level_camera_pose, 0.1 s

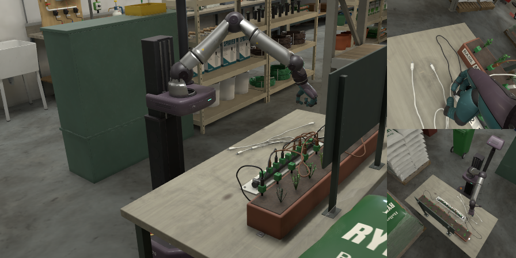R 509 681 1889, -24 95 21, 94 29 -20, 6, tips 17 31 106, 18 62 108, 6 43 74, -10 40 66, -21 40 59. Base. Camera 845, -2 38 93, 100 6 0
R627670722476595521594529480006t500500500i500500500m500500500r500500500l500500500 B500500500

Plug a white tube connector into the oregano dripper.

R629672728483591537589530467007i500499500
